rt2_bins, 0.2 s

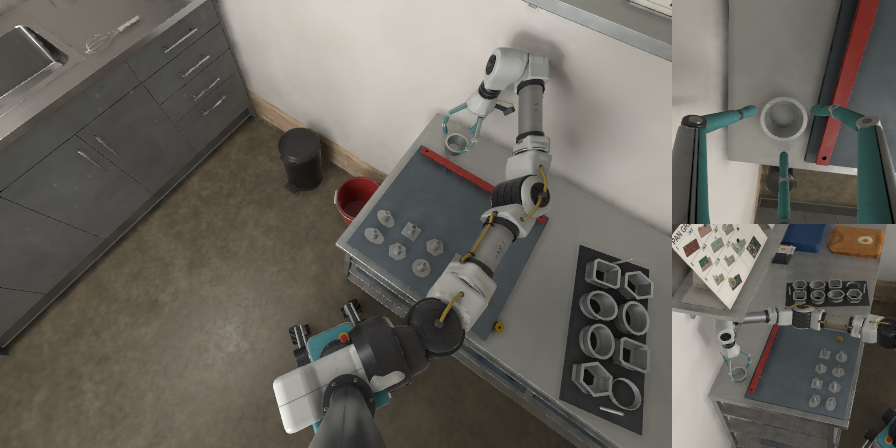R 551 -687 67, -1 0 -100, -16 99 0, 92, tips 0 -52 199, 45 26 200, -45 26 200. Base. Camera 117 -34 913, 33 -13 -93, -38 -92 -1

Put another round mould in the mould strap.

0 128 128 109 128 128 128 121 128 128 128 128 128 128 128 128 128 128 128 128
